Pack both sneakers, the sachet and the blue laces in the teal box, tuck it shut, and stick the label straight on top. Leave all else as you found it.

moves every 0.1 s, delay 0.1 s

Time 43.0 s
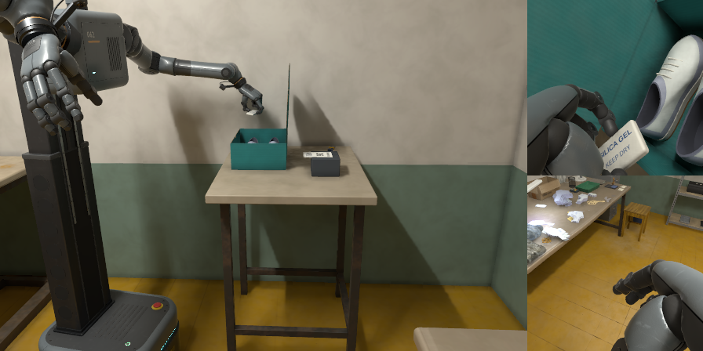C517 R425519426549587510503510401096t517487622i529606623m506607625r482607621e324456488 L486573735512595528413496549020t517479608i526429609m506456566r487458558e372516725

L511500452496517505500
L510505452497516507500
L509508452498516509500
L509510453499516509500
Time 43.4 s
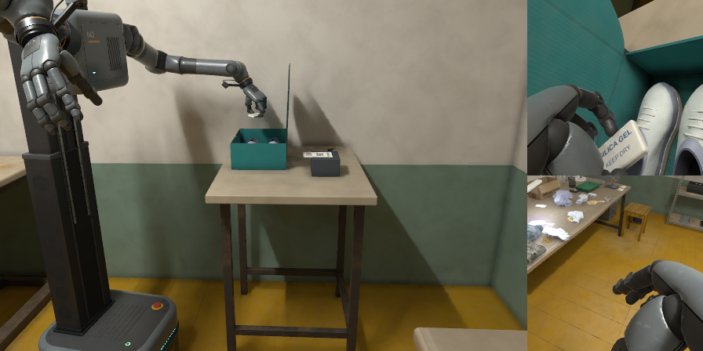C517 R425519426549587510502510401096t517487622i529606623m506607625r482607621e324456488 L490575711507597521430490571020t517479608i526429609m506456566r487458558e383515724

L509513455499516509500
L508515459499516509500
L506515466500516508500
L504515474500514507500
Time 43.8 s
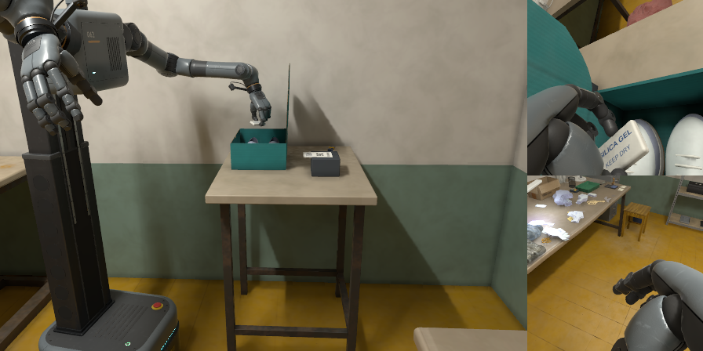C517 R425519426549587510502510401096t517487622i529606623m506607625r482607621e324456488 L493581694500598521451482585020t517479608i526429609m506456566r487458558e397519718

L503513482500511505500
L502509490500508503500
L500504496
hold
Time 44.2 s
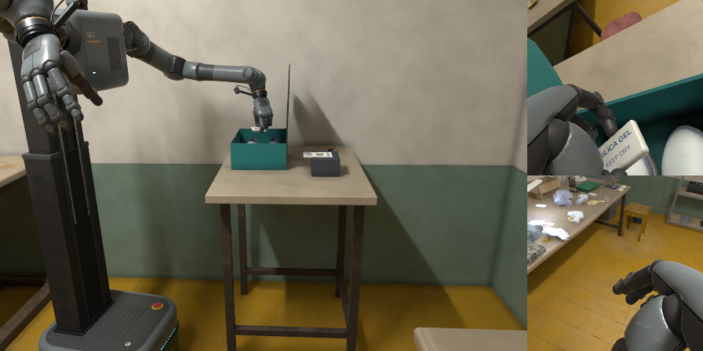C517 R425519426549587510502510401096t517487622i529606623m506607625r482607621e324456488 L493585689497598521463479591020t517479608i526429609m506456566r487458558e402521714

hold
hold
hold
hold
L501510500499500501500
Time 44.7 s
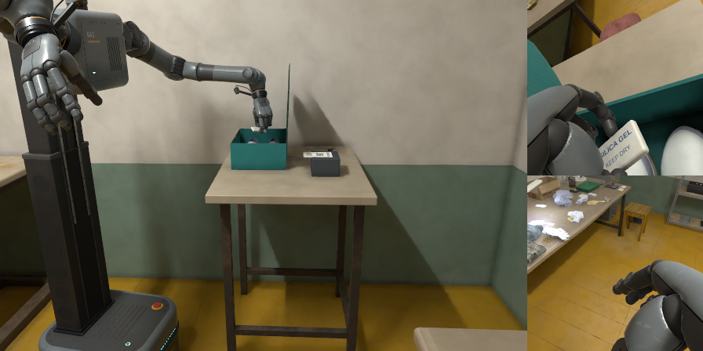C517 R425519426549587510503510401096t517487622i529606623m506607625r482607621e324456488 L493585689497598521463479591020t517479608i526429609m506456566r487458558e402521714

L501521500
L501531500
L501536500
L500535500
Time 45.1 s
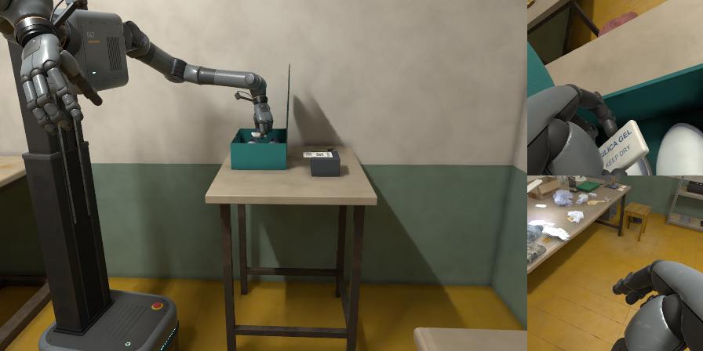C517 R425519426549587510503510401096t517487622i529606623m506607625r482607621e324456488 L493593689496598520463480591020t517479608i526429609m506456566r487458558e404525711

L499531500
L500522500
L500515499
L500507500
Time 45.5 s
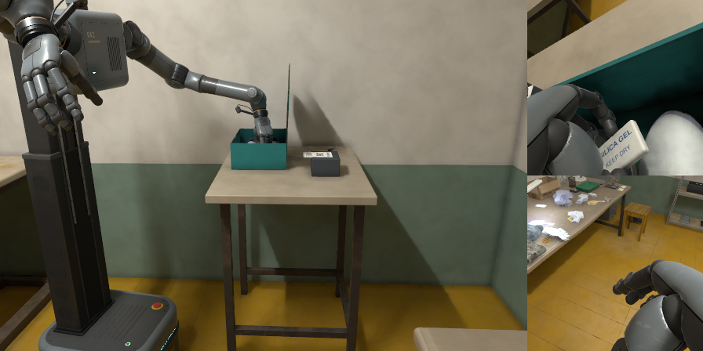C517 R425519426549587510503510401096t517487622i529606623m506607625r482607621e324456488 L494607689496598520463480591020t517479608i526429609m506456566r487458558e406530706

hold
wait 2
Lt501498499i500502499
Lt499500500i500501500
Lt500501500i500499500
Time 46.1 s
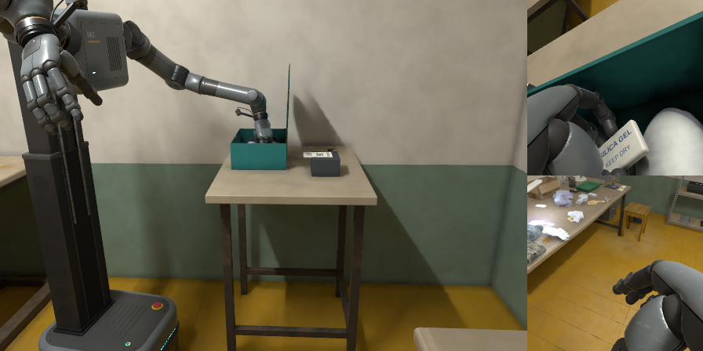C517 R425519426549587510503510401096t517487622i529606623m506607625r482607621e324456488 L493608689496598520463480591020t517479608i526429609m506456566r487458558e406530706

Lt500502500i500498500
Lt500503500i500498500
Lt500503500i500497500
Lt500504500i500495500m500500503r500501503
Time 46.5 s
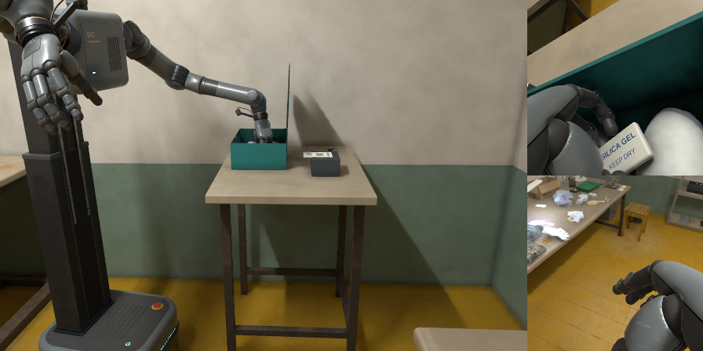C517 R425519426549587510503510401096t517487622i529606623m506607625r482607621e324456488 L493608689496598520463480591024t516482608i526427609m506456566r487458558e406530706

Lt501503500m500500506r500501505
Lm500500506r500501505
Lm500500506r500501505
L500494500
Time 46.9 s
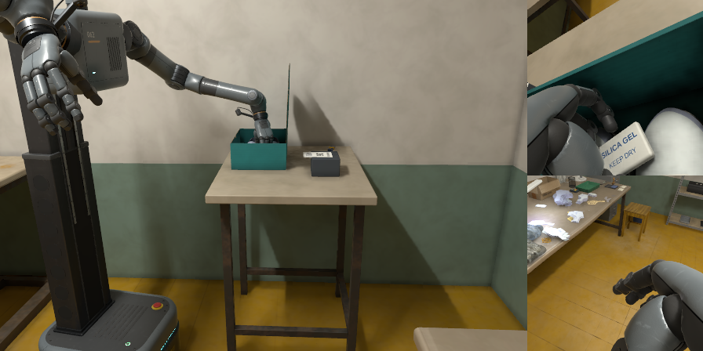C517 R425519426549587510503510401096t517487622i529606623m506607625r482607621e324456488 L493608689496598520463480591030t517485608i527422609m506456572r487459564e406530706

L500484500r500501503
L499471500500501500500m500500501
L498459500
L490455495499501499500e485480521
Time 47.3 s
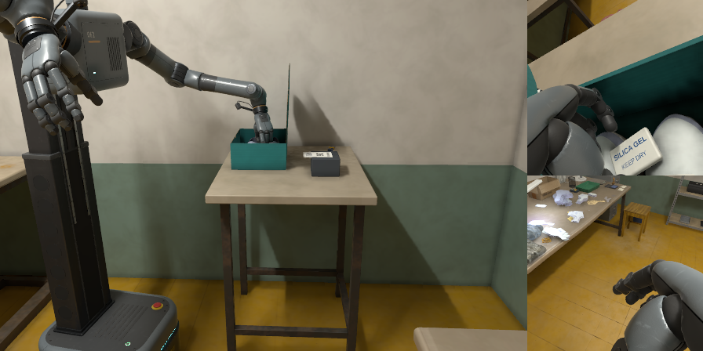C517 R425519426549587510503510401096t517487622i529606623m506607625r482607621e324456488 L493599689496598520464480591030t517485608i527422609m506456574r487460567e404528709

L476460488498501498500
L462473481497501498500
L455487477497501498500
L453500475497501498500
